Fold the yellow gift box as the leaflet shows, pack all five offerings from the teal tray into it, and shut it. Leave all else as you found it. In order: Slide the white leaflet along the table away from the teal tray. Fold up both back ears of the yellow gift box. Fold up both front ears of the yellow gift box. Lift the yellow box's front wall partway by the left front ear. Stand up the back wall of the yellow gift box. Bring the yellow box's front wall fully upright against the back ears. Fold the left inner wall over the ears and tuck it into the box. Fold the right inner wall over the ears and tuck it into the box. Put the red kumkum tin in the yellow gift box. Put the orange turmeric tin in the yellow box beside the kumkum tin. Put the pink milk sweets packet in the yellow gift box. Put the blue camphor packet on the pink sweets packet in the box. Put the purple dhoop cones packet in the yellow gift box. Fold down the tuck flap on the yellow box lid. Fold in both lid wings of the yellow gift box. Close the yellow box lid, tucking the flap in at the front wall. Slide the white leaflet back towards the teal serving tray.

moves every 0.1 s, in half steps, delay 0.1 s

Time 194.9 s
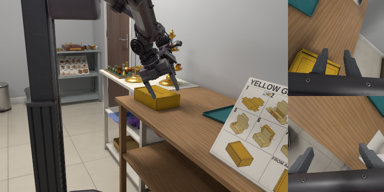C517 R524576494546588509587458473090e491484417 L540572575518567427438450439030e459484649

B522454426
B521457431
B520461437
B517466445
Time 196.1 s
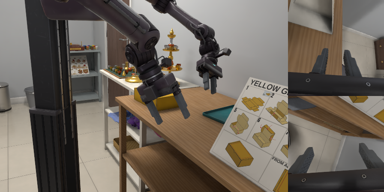C517 R522576429546588492571458444090e463484365 L566572499491567426421450465030e520484592

hold
R499500496
hold
hold
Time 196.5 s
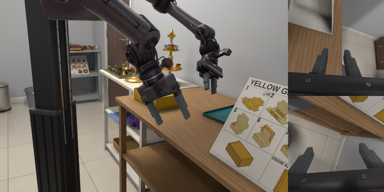C517 R523576428546588492571458444090e463484365 L566572498491567426421450465030e521484591

hold
L506512475
L514526445500498500500
L518532433
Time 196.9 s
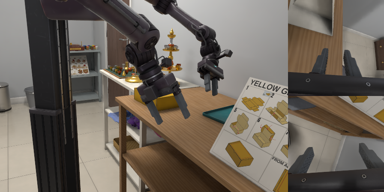C517 R522576429546588491571458444090e463484365 L567574494491566426421450465030e522485590

L521530434
L519530439500498498500
L518530441
L516530441500498500500
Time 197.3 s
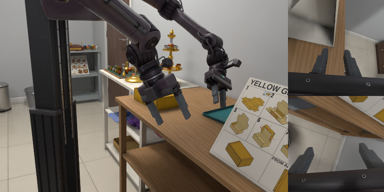C517 R523576428546588492571458444090e463484365 L572581480492566426421450464030e528492577

L516528443500496500500
L509518464
L502504490
L498498502500500498500
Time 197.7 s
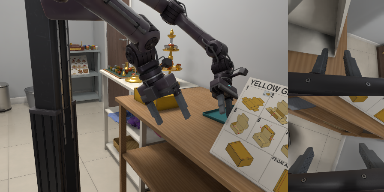C517 R523576428546588492571458444090e463484365 L575587470493566426422450463030e530497565

hold
L496500501
L497508490
L497516478
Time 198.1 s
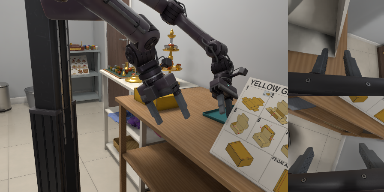C517 R522576429546588492571458444090e463484365 L575587470494566425421451463030e530497565

L496520474
L494520475
L493520477
L493520479
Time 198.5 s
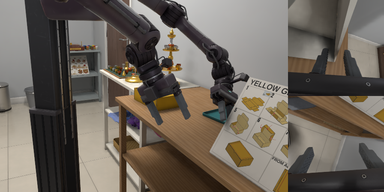C517 R523576428546588492571458444090e463484365 L574592464493566425421451463030e530500559

L496512488
hold
hold
L498496502500500500494
hold
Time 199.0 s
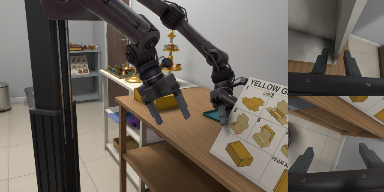C517 R523576428546588492571458444090e463484365 L574594462493566426421451463030e530502555

hold
hold
hold
L496498501500500500494
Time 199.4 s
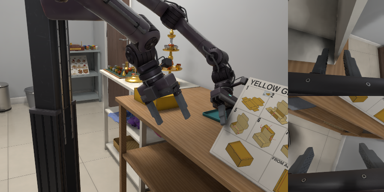C517 R523576428546588492571458444090e463484365 L574594462493566426421451463024e530502555

hold
L498498502500500500494
hold
L498498500500500500496
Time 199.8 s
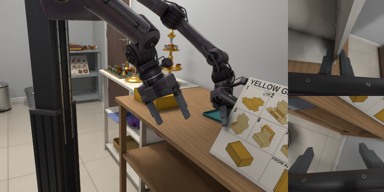C517 R523576428546588492571458444090e463484365 L574594462493567426422450463012e530502555

hold
L498498502500500500497
hold
hold
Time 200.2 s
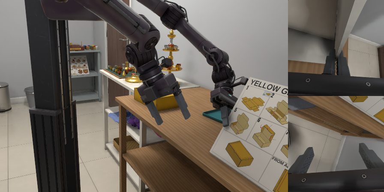C517 R523576428546588492571458444090e463484365 L574594462493567426422450463003e530502555

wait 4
L497498505
hold
hold
hold
L494498513
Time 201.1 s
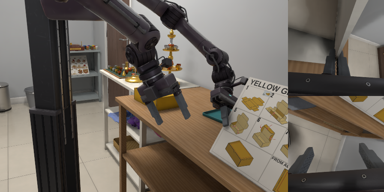C517 R523576428546588492571458444090e463484365 L574594462493567426422450463003e530502555

L488496526
L478496546500500498500e495490545
L469496563e491486560
L464496574
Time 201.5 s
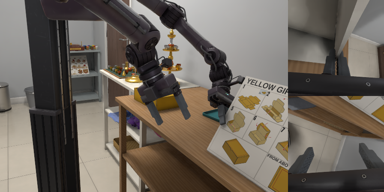C517 R523576428546588492571458444090e463484365 L571594467493567426422450462003e529501561

L464496572
L464498570
L464498570
L466498572
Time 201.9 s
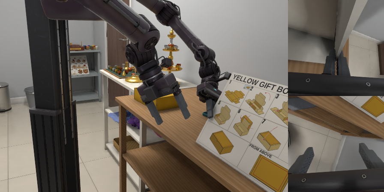C517 R523576428546588492571458444090e463484365 L564594483493567426422451462003e524498576

L466498572
L464498570
L464498570
L464498572
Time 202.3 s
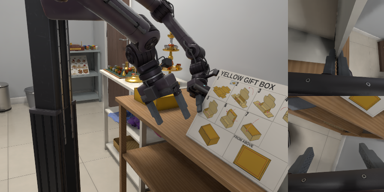C517 R523576428546588492571458444090e463484365 L557594499494567426422451462003e518495588

L466498572
L464498570
L466498568e476474532
L466498568
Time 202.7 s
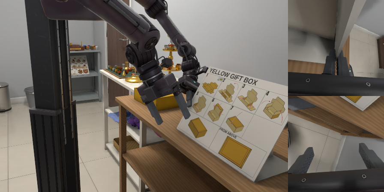C517 R523576429546588492571458444090e463484365 L549594514494567426422450462003e511490598

L469498563
L471498551
L480498539
L486500528
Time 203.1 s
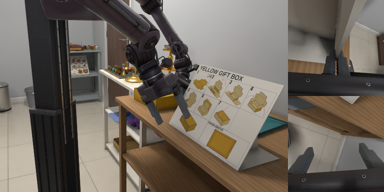C517 R523576429546588492571458444090e463484365 L543594528493567426422450463003e505485604

L488502518500500498527
L494500511
hold
hold
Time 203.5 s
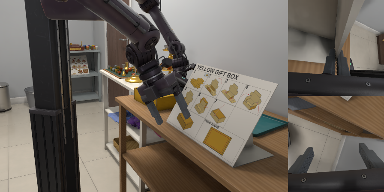C517 R523576428546588492571458444090e463484365 L541594533493566426422450463003e504483605

hold
hold
hold
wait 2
L498498498
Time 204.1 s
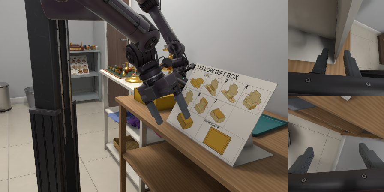C517 R523576429546588492571458444090e463484365 L541594533494567426421451463030e503483606

L497498496
hold
L497498496
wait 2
L499480520
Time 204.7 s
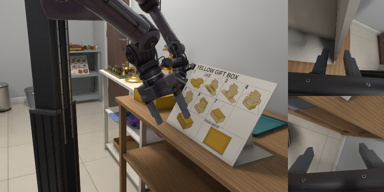C517 R523576429546588492571458444090e463484365 L541594532494567426421451463030e504483605

L500460542500500500540
L493448550500500500540
L478446546500500500540
L455438539500500500540
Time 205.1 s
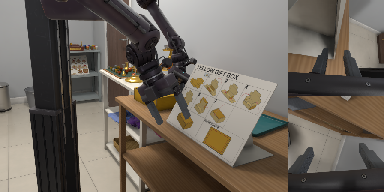C517 R523576429546588492571458444090e463484365 L540587539494567426421451462032e500478609

L434432534500500500534
L426428533
L430432531
L456458517
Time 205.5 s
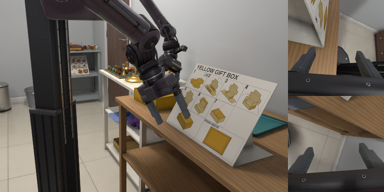C517 R523576429546588491571458444090e463484365 L528573548494567426421451462080e486464616

hold
L500498498
hold
hold
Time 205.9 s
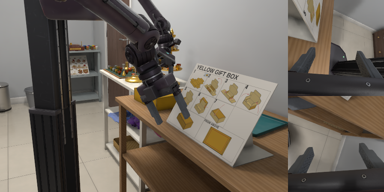C517 R523576429546588492571458444090e463484365 L523567550494567426421451462080e481458617

hold
hold
hold
hold
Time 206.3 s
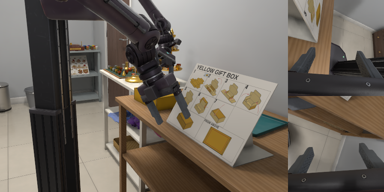C517 R523576429546588492571458444090e463484365 L523567550494567426421451462080e481458617

hold
hold
hold
hold
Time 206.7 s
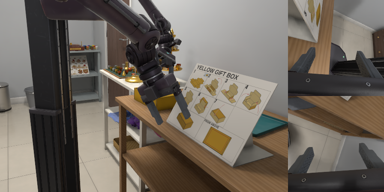C517 R523576429546588492571458444090e463484365 L523567550494567426421451462080e481458617

hold
hold
hold
hold
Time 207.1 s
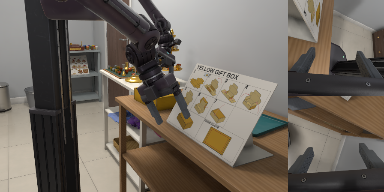C517 R523576429546588492571458444090e463484365 L523567550494567426421451462080e481458617

hold
hold
hold
hold
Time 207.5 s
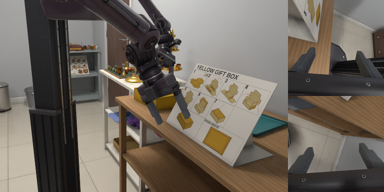C517 R523576429546588492571458444090e463484365 L523567550494567426421451462080e481458617

done
